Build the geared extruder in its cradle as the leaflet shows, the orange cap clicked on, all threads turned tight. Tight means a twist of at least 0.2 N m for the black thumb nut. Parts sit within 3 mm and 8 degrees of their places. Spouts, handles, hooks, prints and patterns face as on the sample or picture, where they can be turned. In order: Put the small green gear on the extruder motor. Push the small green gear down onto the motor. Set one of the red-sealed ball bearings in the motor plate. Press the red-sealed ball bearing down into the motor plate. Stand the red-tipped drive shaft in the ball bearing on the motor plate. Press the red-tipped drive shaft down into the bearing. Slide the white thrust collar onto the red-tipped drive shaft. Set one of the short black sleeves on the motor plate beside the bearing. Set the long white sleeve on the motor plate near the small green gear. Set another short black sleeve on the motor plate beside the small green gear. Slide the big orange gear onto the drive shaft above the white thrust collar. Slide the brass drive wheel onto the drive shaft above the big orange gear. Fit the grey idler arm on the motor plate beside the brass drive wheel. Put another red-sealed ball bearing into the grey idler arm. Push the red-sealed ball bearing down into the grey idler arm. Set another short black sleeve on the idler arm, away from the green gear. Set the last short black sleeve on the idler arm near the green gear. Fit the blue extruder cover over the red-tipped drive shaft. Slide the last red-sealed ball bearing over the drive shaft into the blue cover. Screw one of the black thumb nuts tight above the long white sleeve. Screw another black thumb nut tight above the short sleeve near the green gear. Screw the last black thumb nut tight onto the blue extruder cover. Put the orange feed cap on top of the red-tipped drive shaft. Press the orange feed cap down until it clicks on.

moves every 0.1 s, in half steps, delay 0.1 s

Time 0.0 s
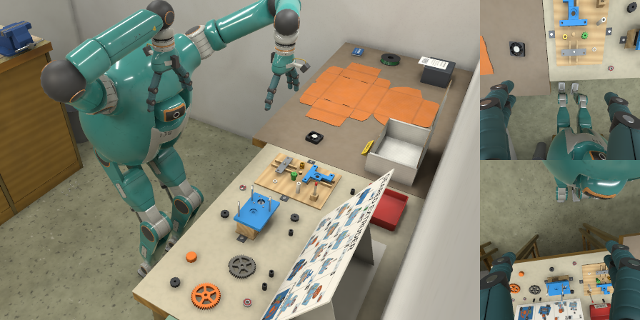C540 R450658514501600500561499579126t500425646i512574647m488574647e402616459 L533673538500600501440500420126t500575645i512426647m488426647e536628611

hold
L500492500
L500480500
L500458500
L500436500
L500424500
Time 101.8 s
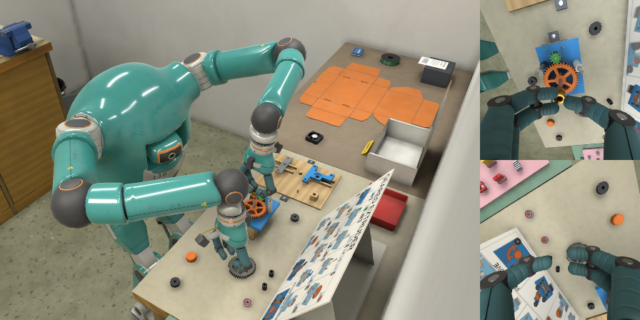C540 R495700400501600499445501583019t500481630i512517630m488518630e421647394 L511701457491600498569505427005t500513630i512490631m488492632e536635530

L500508500
Li500509494m500503498
hold
hold
L500510500t500489493i500512492m500506496
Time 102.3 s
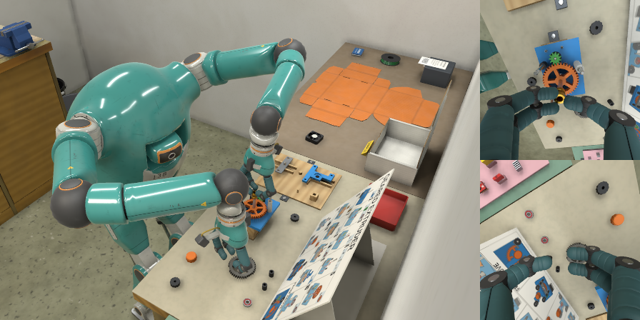C540 R495700400501600499445501583019t500481630i512517630m488518630e421647394 L511701457491600498569505427005t500513630i512490631m488492632e536635530

L500518500t500484490i500516489m500510494
L499522502t500484489
L499522502t500483489i500517489m500511494
L500522500
L500522500
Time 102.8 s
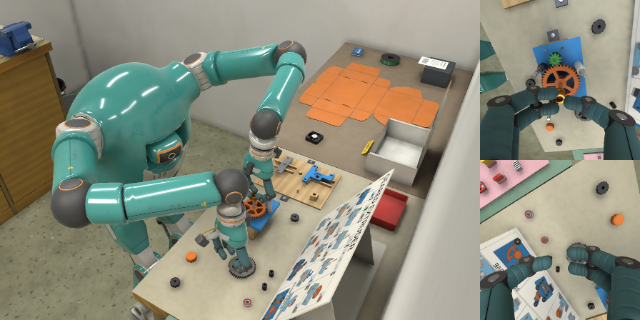C540 R495700400501600499445501583019t500481630i512517630m488518630e421647394 L511705457491600498569505427005t500513630i512490631m488492632e537637530

L500522503
L500520503
L500522500
L500522500
L499522502
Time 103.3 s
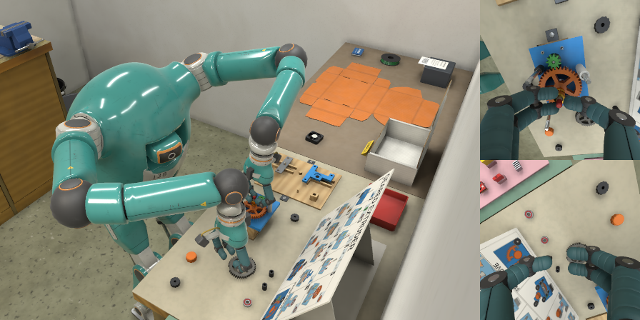C540 R495700400501600499445501583019t500481630i512517630m488518630e421647394 L511710458491600498569505427005t500513630i512490631m488492632e537639529

L499522502
L499522502
L500522503
hold
Li500516492m500513491
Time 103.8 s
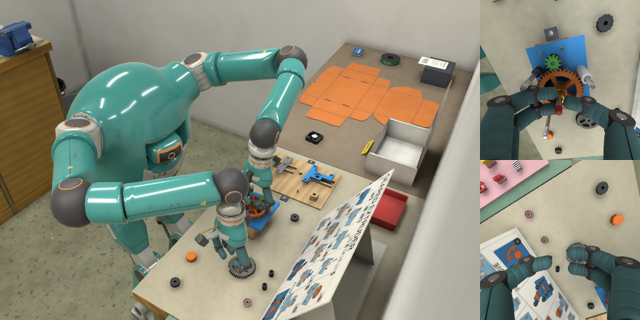C540 R495700400501600499445501583019t500481630i512517630m488518630e421647394 L511712458491600497569504427005t500513629i512489631m488492631e537640529

hold
hold
L500512503t500487492i500512494m500510493e498496499
L500504503t500496498i500505498m500504498
Lt500501500i500499500m500499500
L500500500t500502500i500498500m500498500
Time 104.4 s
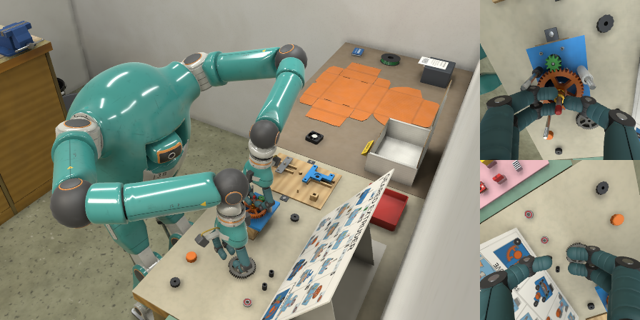C540 R495700400501600500445501583019t500481630i512517630m488518630e421647394 L511712458491600498569505427005t500513629i512489631m488492631e537639529

L500488500t500504500i500496500m500496500
L500470500t500505500i500495500m500494500
L502442501t500510500i500490500m500487500
L502424507t500507501i500492500
L507430520500498500500
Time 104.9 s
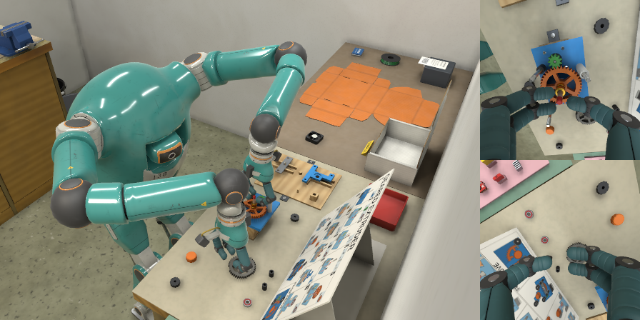C540 R496700400501600499445501583019t500481630i512517630m488518630e421647394 L511703458491600498569505427021t500521629i512482631m488483631e536635531

L514454538501494498500t500501500m500497499
L525490559501492498500
L534518577501490496500
L536538585501490496500
L536544585501488496500e518508582
